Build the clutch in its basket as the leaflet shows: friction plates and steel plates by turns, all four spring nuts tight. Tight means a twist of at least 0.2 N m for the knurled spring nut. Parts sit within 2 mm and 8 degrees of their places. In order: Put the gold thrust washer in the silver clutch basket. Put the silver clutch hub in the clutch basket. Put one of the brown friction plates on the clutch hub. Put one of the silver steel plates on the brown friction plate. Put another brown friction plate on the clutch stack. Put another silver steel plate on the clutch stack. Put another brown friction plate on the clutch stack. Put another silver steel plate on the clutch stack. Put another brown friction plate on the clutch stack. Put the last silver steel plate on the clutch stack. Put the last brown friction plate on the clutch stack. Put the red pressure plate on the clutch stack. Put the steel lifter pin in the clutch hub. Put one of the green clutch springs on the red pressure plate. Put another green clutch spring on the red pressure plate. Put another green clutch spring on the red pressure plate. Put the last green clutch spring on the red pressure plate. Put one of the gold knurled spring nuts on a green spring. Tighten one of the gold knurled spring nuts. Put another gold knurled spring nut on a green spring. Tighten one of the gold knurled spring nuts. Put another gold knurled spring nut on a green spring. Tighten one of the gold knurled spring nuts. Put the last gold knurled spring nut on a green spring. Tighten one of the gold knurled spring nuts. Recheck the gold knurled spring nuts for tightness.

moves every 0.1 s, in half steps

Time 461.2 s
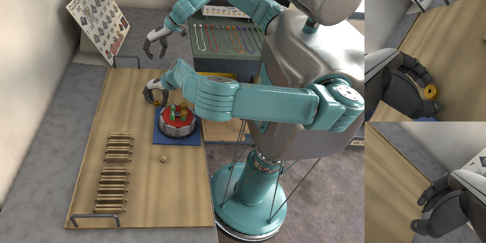C546 R485646485500600500400500496026t515526625i524568625m506567625e555590543 L489669437500600500589500454037t515479625i524427625m507427625e528593359

Lt500494500i500505500m500505500
Lt500494500m500505500
Lt500495500i500505500m500505500
Lt500495500i500505500m500505500
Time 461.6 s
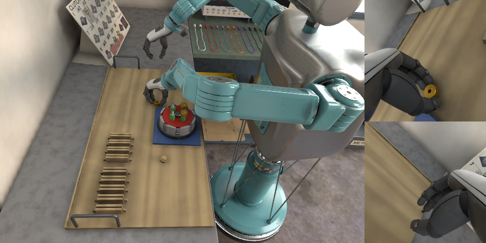C546 R485646485500600500400500496026t515526625i524568625m506567625e555590543 L489669437500600500589500454024t515472625i524433625m507434625e528593359

Lt500495500i500505500m500505500
Lt500495500i500505500m500505500
Lt500501500i500502500m500501500
Lt500496499m500502499
Lt500491497i499502499m499504498
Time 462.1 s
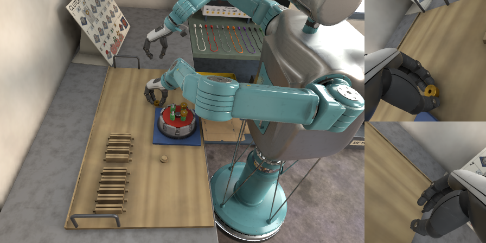C546 R485646485500600500400500496026t515526625i524568625m506567625e555590543 L489669437500600500589500454020t515471625i524436626m507437626e528593359

Lt501487497i499504499m499505498
Lt501489497
Lt501489497i499505499m500506498
Li499506498
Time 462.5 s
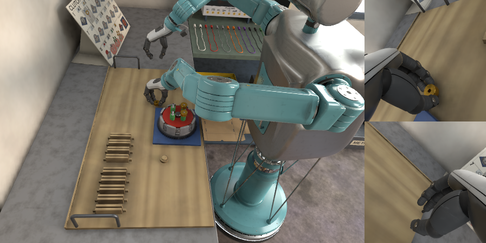C546 R485646485500600500400500496026t515526625i524568625m506567625e555590543 L489669437500600500589500454017t516469624i524436626m506437625e529593359

Lt500490497
hold
L500492500
L502482499
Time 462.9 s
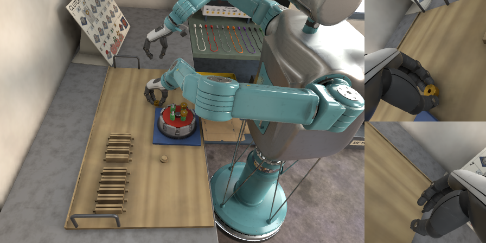C546 R485646485500600500400500496026t515526625i524568625m506567625e555590543 L489668437500600500589500454017t515469624i524437625m506437625e529593359

L507464492
L510446484500502500500e505460478
L517430476e509448467
L521422468500504500500e515442457
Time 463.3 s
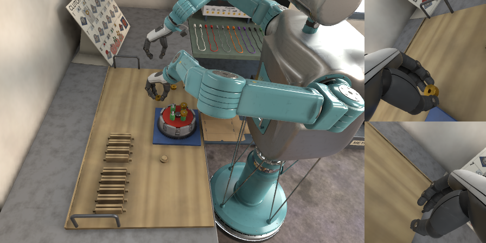C546 R485646485500600500400500496026t515526625i524568625m506567625e555590543 L491657434500600501588500453017t515469624i524437625m506437625e530585354

L524422463500506500500
L527426457500506500500
L535442448500506500500
L539460440499506498500
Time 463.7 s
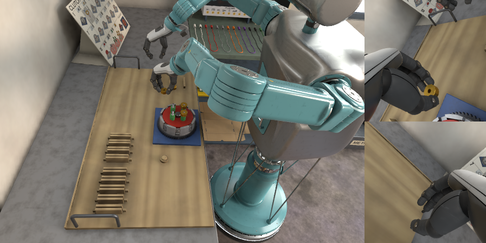C546 R485646485500600500400500496026t515526625i524568625m506567625e555590543 L497642424499600501586501449017t515469624i524437625m506437625e534576342

L539484440499508498500
L536504446499508498500e525496442
L526514462e517498463
L514514479
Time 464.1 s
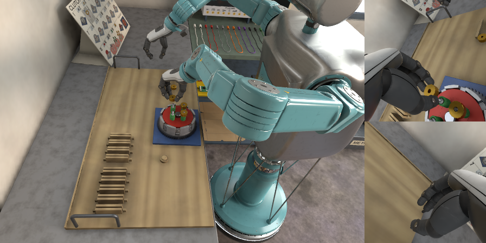C546 R485646484500600500400500496026t515526625i524568625m506567625e555590543 L505641413500600501584500445017t515469624i524437625m506437625e539574330

L505510493
L502504499
hold
L500500500500502500500
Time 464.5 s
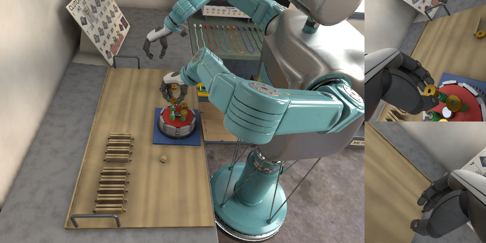C546 R485646485500600500400500496026t515526625i524568625m506567625e555590543 L505643412500600500584500445017t515469624i524437625m506437625e540575329

L500500500
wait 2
L500500500
hold
L499504498
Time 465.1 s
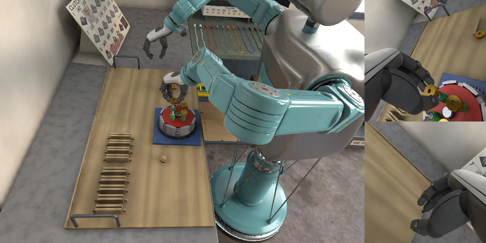C546 R485646485500600500400500496026t515526625i524568625m506567625e555590543 L505643412500600500583500445017t515469624i524437625m506437625e540575329

L499506498500500503500
hold
L500502500
hold
hold
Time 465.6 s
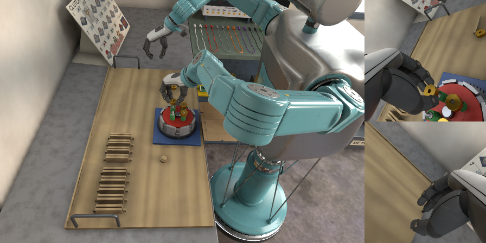C546 R485646485500600500400500496026t515526625i524568625m506567625e555590543 L505644412499600500583501445017t515469624i524437625m506437625e540575329

hold
L498502501
L500504503
L501506502
L500506500
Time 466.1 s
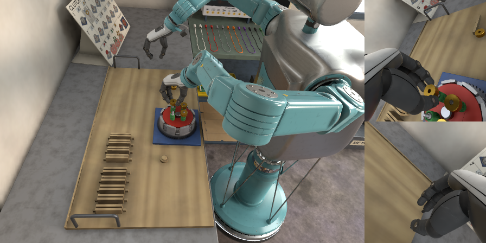C546 R485646485500600500400500496026t515526625i524568625m506567625e555590543 L505645412499600500583501445017t515469624i524437625m506437625e539576329

L500508500
L500510500
L500510500
L500508500
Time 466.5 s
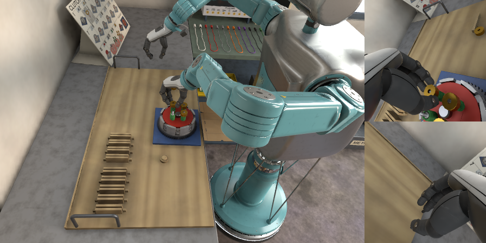C546 R485646485500600500400500496026t515526625i524568625m506567625e555590543 L505647412499600500583501445017t515469624i524437625m506437625e539577329

L500504500
hold
L500504500
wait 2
L500504500500530500500t500487497e507494489
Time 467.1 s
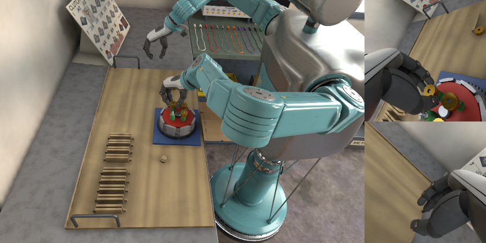C546 R485646485500600500400500496026t515526625i524568625m506567625e555590543 L505647412499600500582501442017t515469624i524437625m506437625e539578329

L500504500499560498500t500487496m500506497
Re500496500 L502504499500572500500e510492487
L500504500500570500500i499506498
L498502501498566501500m500507498e494542487
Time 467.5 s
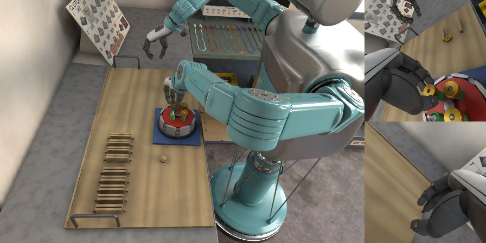C546 R485646485500600500400500496026t515526625i524568625m506567625e555590543 L505647412499600500544500410017t515469624i524437625m506437625e541576326

L498502501500568500500t501487497e487582484
L500502500500578500500e482610497
L500502500500590500500e476602524
L500502500499600498500
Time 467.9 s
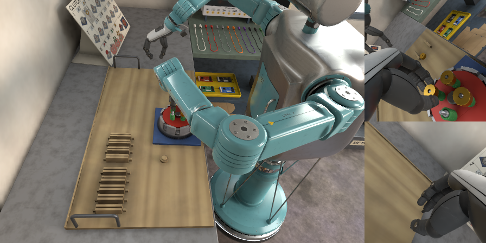C546 R485646484500600500400500496026t515526625i524568625m506567625e555590543 L505647412498600500495500400017t515469625i524437625m506438625e537595327

L500504500499604498500t501488497i499505499m500506498
L501502502500578500500t500495499i500502500m500503499
L503502500500538500500t500501500i500500499m500499500
L502506499i500499500
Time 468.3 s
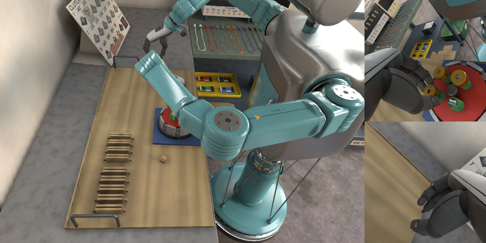C546 R485646485500600500400500496026t515526625i524568625m506567625e555589543 L505647412499600501444500417019t515471625i524436625m506437625e532601338

L502510499t500501500i500498500m500498500
L500508500500470500500t500502500i500497500m500498500
L500504500500426500500m500497500e522484438
L502500499502406499500t500502500i500499500m500498500
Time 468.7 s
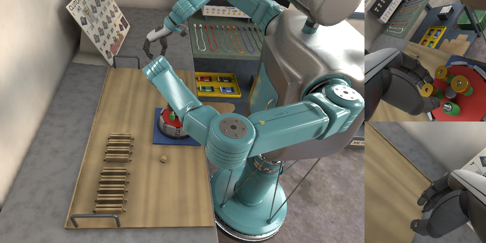C546 R485646485500600500400500496026t515526625i524568625m506567625e555590543 L505649412499600499475499403024t515473625i524433625m506434625e534600332

L502496499503404500500i500501501e529454441
L500498500503410500500i500500501
L501498502503418500500e517446479
L501500502502424499500t500497500i500501500m500501500e508466494
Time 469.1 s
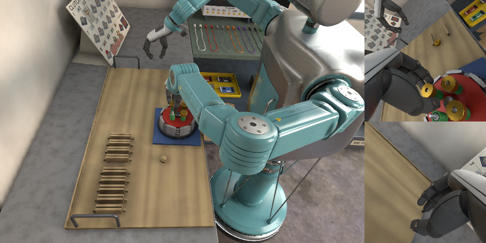C546 R485646485500600500400500496026t515526625i524568625m506567625e555590543 L505648412498600499532500405025t515474625i524434626m506433625e539590323

L501500502502420499500t500493500i500506500m500505500e500510497
L500500500503412500500e492546506
L497498500504420502500i500506500m500501500
L497498500503454500500t501494498i499502499m500503498
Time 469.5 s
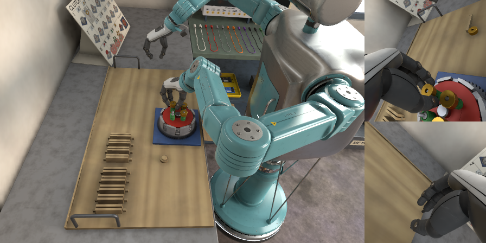C546 R485646485500600500400500496026t515526625i524568625m506567625e555589543 L505648412499600501581502442019t514471626i525438626m507435626e538594325

L499500498500498500500t502489496i499504498m500505497
L499500498497544500500t502487496m500506498
L499500498497576500500t502489497
L498498501500588500500t500489497i499506498
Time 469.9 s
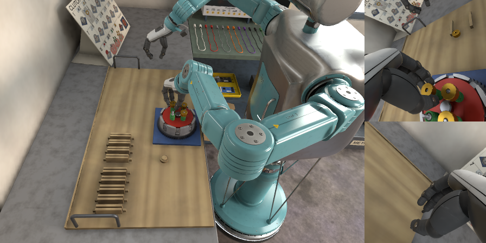C546 R485646484500600500400500496026t515526625i524568625m506567625e555589543 L505648412499600499555500417017t516469625i524437626m507436625e539594323

L498498501500586500500t500487496i498507498m499506498
L498498501501586502500t500486496
L498498501501590502500e482552532
L500498500498594501500
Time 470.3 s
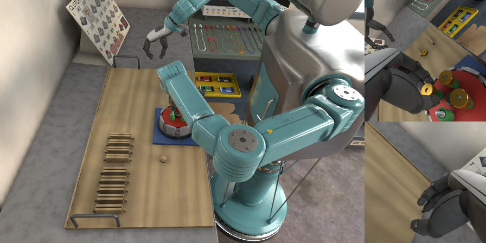C546 R485646484500600500400500496026t515526625i524568625m506567625e555589543 L505648412499600500494500400017t517469625i524437625m506437625e538601325

L500500500498600501500t499486496
L501498502498592501500t499491498i500505499m500503499
L501498502499558498500t500498500i500501500m500501500
L501498502497524500500t500501500i500499500m500499500
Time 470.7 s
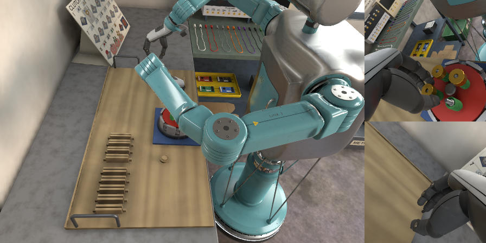C546 R485646485500600500400500496026t515526625i524568625m506567625e555590543 L505648412499600501444500417019t517470625i524436626m506437626e532605338

Lt500501500i499498500m500498500
L500500500t500501500i500498500m500498500
Lt500502500i500497500m500497500
Lt500502499m500498500
hold
Lt499501500
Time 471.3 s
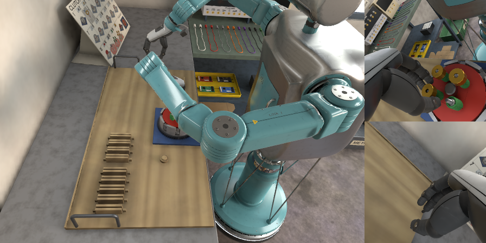C546 R485646485500600500400500496026t515526625i524568625m506567625e555590543 L505648412499600500443499418025t517473624i524433626m506433626e532605339

Lt499501500
L498498501500486500500m501500500
L498500501500448500500t499500500e515492455
L500500500502414499500
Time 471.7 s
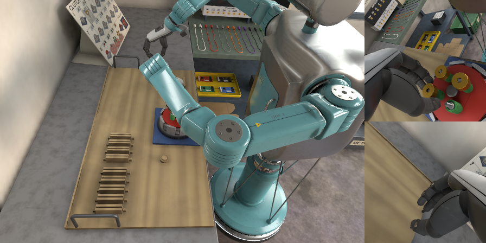C546 R485646485500600500400500496026t515526625i524568625m506567625e555590543 L505648413499600499458499409026t516474625i524433626m506433626e533604335

L502498499503402500500
L502498499503402500500
L501500502503408500500
L501500502503414500500
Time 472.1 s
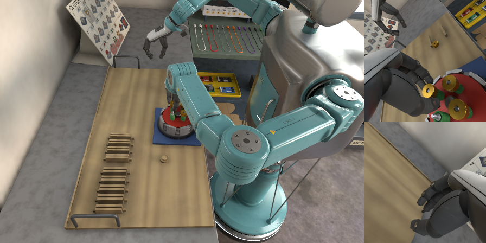C546 R485646485500600500400500496026t515526625i524568625m506567625e555590543 L505648412498600499534500406026t515474625i524433626m507433626e539599323

L503500500504410499500t500494500i500506500m500506500e505516493
L502500499503402500500e494536512
L497500500503416500500t500494500i500506500m500506500
L497498500503454500500t500497499i500502499m499503498
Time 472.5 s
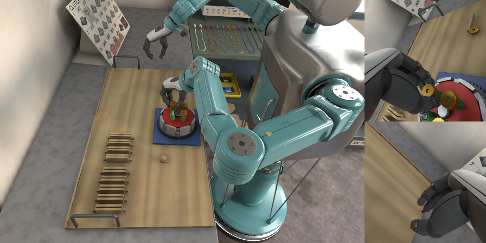C546 R485646485500600500400500496026t515526625i524568625m506567625e555590543 L505648412499600500580501440019t515471625i524437626m507437626e538603325

L500500500500506500500t501491497i499504498m499504497
L500500500497556500500t502486496i499505498m499505497
L500500500497586500500t502485496i499506498m500506498
L498498501500594500500i499507498
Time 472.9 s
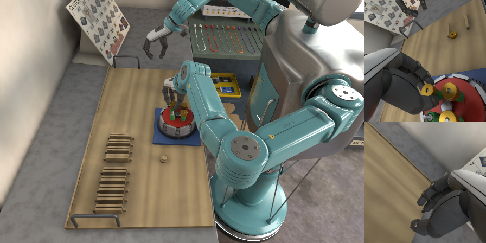C546 R485646484500600500400500496026t515526625i524568625m506567625e555590543 L505648412499600499551500414017t515469624i524437625m506437625e539603323

L498498501500592500500
L498498501500594500500
L498500501498596501500
L500500500498600501500
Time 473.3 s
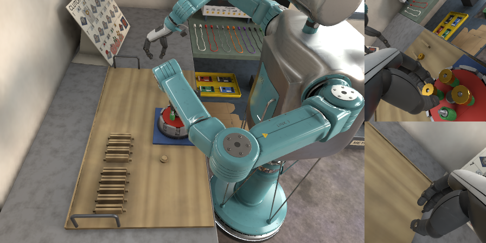C546 R485646485500600500400500496026t515526625i524568625m506567625e555590543 L505648412499600500493500400017t516469625i524437625m506438625e537606328

L500498500498602501500t500488496i499506498m500505498
L501498502500574500500t500495499i499503499m500502499e476500563
Lt500501500i500499500m500499500
L500498500498474501500t500501500
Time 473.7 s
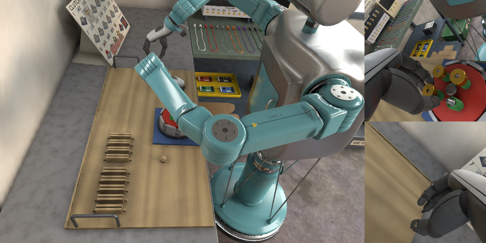C546 R485646485500600500400500496026t515526625i524568625m506567625e555589543 L505648413499600501447500415020t516472625i524436625m506437625e532607339

L500500500498426501500t500501500i500498500m500498500
L502500499500404500500t500501500i500498500m500497500e529484428
L502500499502402499500t500502500i500497500m500497500
L502500499502404499500t500502500
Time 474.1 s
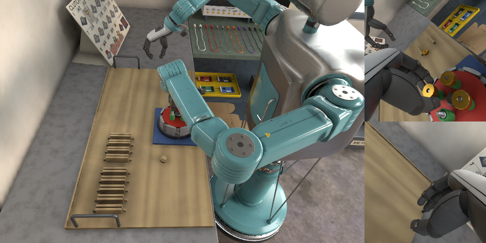C546 R485646485500600500400500496026t515526625i524568625m506567625e555589543 L505648412499600499513499401024t516473625i524433625m506434625e537604326

L503502500503408500500i500499500e515492470
L503500500503406500500t499493500i500506500m500505500e507530492
L500500500502400499500i500506500e495544517
L498498501503410500500t499493500i500506500m500505500
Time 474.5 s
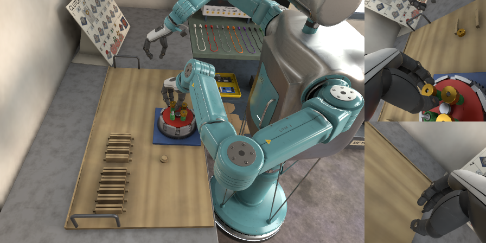C546 R485646485500600500400500496026t515526625i524568625m506567625e555590543 L505648412499600500574500432019t515470625i524437626m506436626e539608324

L498498501503446500500t501496499i499502499m500502499
L497500500500496500500t502491497i499503499m500504498
L499500498498550501500t503485495i499505498m500506497
L500500500498584501500t502484495i499506498m500506497
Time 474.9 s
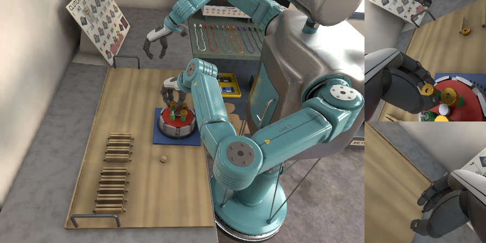C546 R485646485500600500400500496026t515526625i524568625m506567625e555590543 L505648412499600500567501426017t516469625i524437626m507437625e539609324

L498498501500596500500
L498498501500598500500
L498498501500600500500
L498498501500600500500
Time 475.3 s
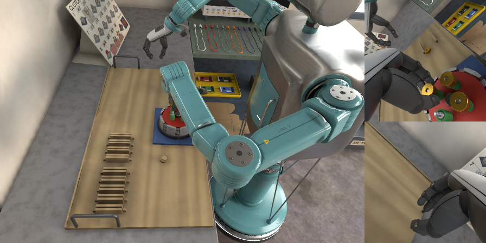C546 R485646485500600500400500496026t515526625i524568625m506567625e555590543 L505648412499600500500500400017t516469625i524437625m507437625e538609326

L498498501498602501500
L500498503498602501500t499489496i499506498m500505498
L501498502500570500500t500496499i500502499m500502499
L501498502499530498500t500501500i500499500m500499500
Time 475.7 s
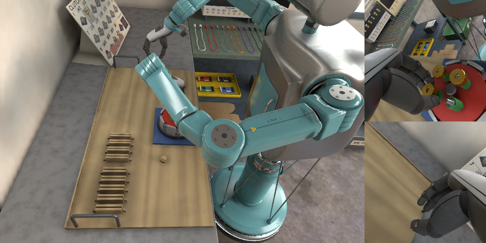C546 R485646485500600500400500496026t515526625i524568625m506567625e555590543 L505648412499600501445501417018t517470625i525437625m507437625e533611339

L500498500497508500500m500498500
Lt499501500i500498500m500498500
Lt499502500i500497500m500497500
Lt500503500i500497500
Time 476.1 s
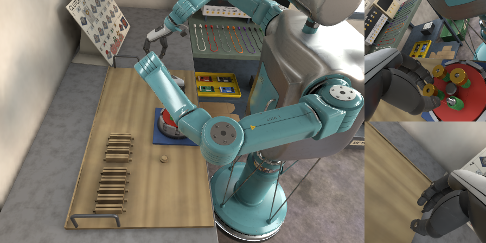C546 R485646485500600500400500496026t515526625i524568625m506567625e555590543 L505648412499600500443500417023t516472625i525434625m507434625e532610340

L502500499500496500500t500502500m500499500
L500500500500460500500t500501500e511498463
L500502500500420500500t499500500
L502500499502400499500i499500500
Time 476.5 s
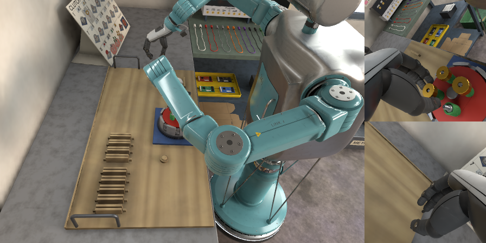C546 R485646485500600500400500496026t515526625i524568625m506567625e555590543 L505648412499600499479499402026t516474625i524432625m507433625e535610333

L502500499503398500500
L501500502503400500500
L501498502503404500500t499498499i500501500e516500475
L500498500504402499500t499493499i500505500m500505500
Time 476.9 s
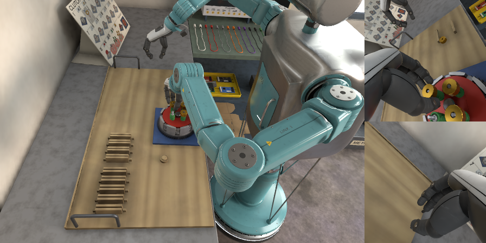C546 R485646485500600500400500496026t515526625i524568625m506567625e555590543 L505648412499600499549500413024t515472624i524433625m507434625e539608323

L500500500503400500500
L498500501503420500500t500498500i500505500m500505500
L498500501503458500500t502498499i500502499m500501499
L500500500500508500500t503492498i499503499m499503498
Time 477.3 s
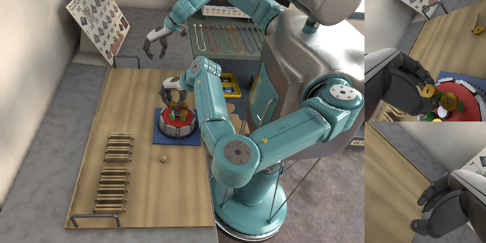C546 R485646485500600500400500496026t515526625i524568625m506567625e555589543 L505648412498600501582502443020t514472624i524437625m507437625e538610326

L503500500497562500500t503486496i499504498m499504497
L500500500497592500500t503486496m499505498
L498500501500598500500i499506498
L498498501500598500500t500488497m500505499
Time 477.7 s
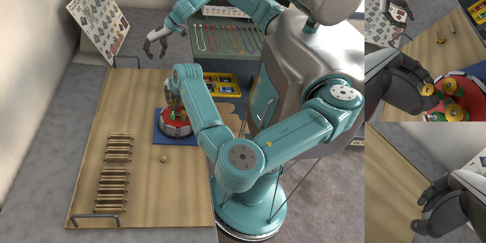C546 R485646484500600500400500496026t515526625i524568625m506567625e555589543 L505648412499600500531500405017t516469624i523436625m506438624e540609323

L498498501498600501500
L500500503498602501500
L501500502500604500500
L501498502500594500500t499492498i500504499m500503499
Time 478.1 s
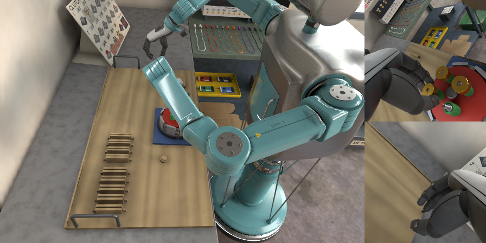C546 R485646485500600500400500496026t515526625i524568625m506567625e555589543 L505648412499600501459500409017t516469624i523436625m506438625e535611334

L501500502498558501500t500498500i500501500m500501500
L501500502497510500500t500501500i500499500m500499500
L502500499497454500500t500501500i500498500m500498500
L500500497500412500500t500501500i500497500m500497500e526498427
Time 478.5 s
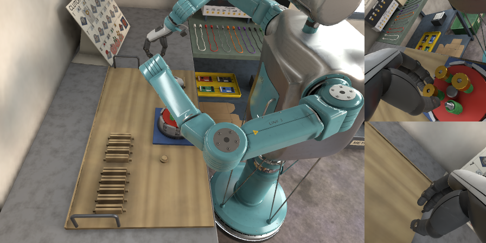C546 R485646485500600500400500496026t515526625i524568625m506567625e555589543 L505648413499600500466499406021t516472625i524435625m506436625e534611336

L500500497500396500500
L502500499502396499500t500500499i500499500
L501500502503400500500t500501500m500498500
L501500502503402500500t499496500i500502500m501502500e512510483
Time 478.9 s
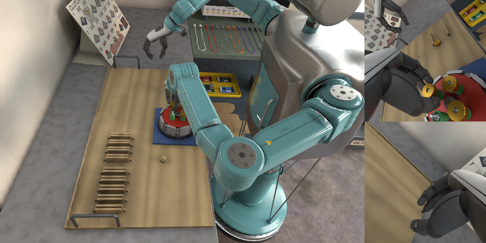C546 R485646485500600500400500496026t515526625i524568625m506567625e555590543 L505648412499600499531500405023t516472624i524433625m506434625e539608324

L501498502503398500500i500504500m501505500
L500500500503402500500t499495500i500504500
L498500501503436500500t500500499i500505500m499500500
L498500501500480500500t502495499i500501500m500502499
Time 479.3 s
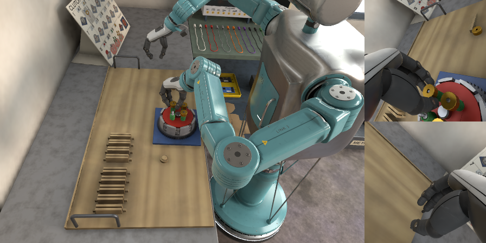C546 R485646485500600500400500496026t515526625i524568625m506567625e555589543 L505648412498600501582502443020t514472625i524437626m506437626e538611326

L500500500497536500500t503489497i499501499m500504498
L502500499497582500500t503487497i499502499m500505498
L500500500500600500500
L500500503500600500500t501487497i499506499m500506498
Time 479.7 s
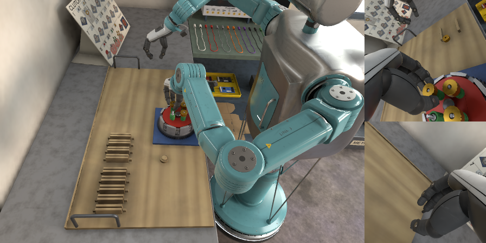C546 R485646484500600500400500496026t515526625i524568625m506567625e555589543 L505648412499600500539500408018t516470624i524436625m506437625e540610323

L498500501498602501500t500486496i499507498
L501500502498606501500
L501500502500608500500
L501500502499602498500t500489497i499505498m499504498
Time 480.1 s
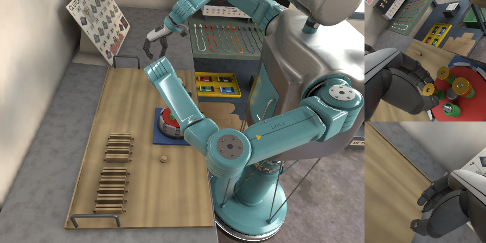C546 R485646485500600500400500496026t515526625i524568625m506567625e555589543 L505648412499600501463500407017t515469624i524436625m507438625e535612333

L501500502498568501500t500496499i500502499m500502499
L503500500498530501500t500501500i500499500m500499500
Lt500501500
Lt500501500i500498500m500498500
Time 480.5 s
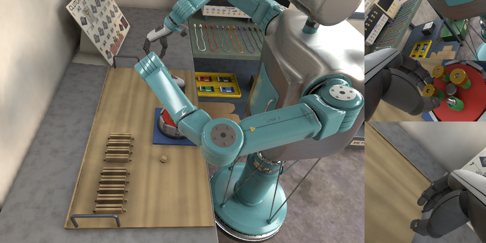C546 R485646485500600500400500496026t515526625i524568625m506567625e555589543 L505648413499600501444500417021t515472625i524435625m506437625e533611340

L500500500t500501500i500497500m500497500
Lt500502500
Li500499500
hold
L500498500500496500500m500499500
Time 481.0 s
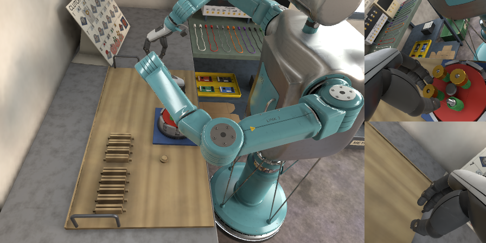C546 R485646485500600500400500496026t515526625i524568625m506567625e555589543 L505648413499600500444500417026t515474625i524433625m506434625e532611340

L500498497500462500500
L500500497500420500500e524500432
L502500499502400499500t500500499
L500500500503396500500
